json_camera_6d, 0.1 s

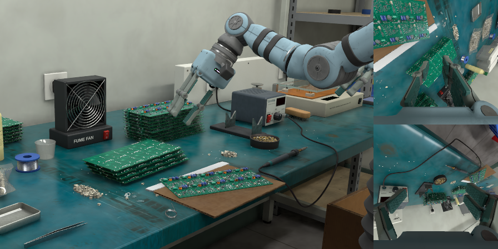R 437 -90 1393, -71 70 8, -13 -1 -99, 120. L -9 -28 1121, -58 82 3, -75 -52 -41, 31. Camera 401, 4 -97 -25
{"right": {"position": [0.437, -0.090, 1.393], "rotation": [0.697, 0.710, -0.098, -0.127, -0.013, -0.992], "gripper": 0.120}, "left": {"position": [-0.009, -0.028, 1.121], "rotation": [0.318, 0.255, -0.913, -0.752, -0.518, -0.407], "gripper": 0.031}}

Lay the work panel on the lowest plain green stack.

{"right": {"position": [0.437, -0.090, 1.393], "rotation": [0.696, 0.711, -0.098, -0.124, -0.015, -0.992], "gripper": 0.120}, "left": {"position": [-0.009, -0.007, 1.126], "rotation": [0.318, 0.256, -0.913, -0.753, -0.518, -0.407], "gripper": 0.031}}
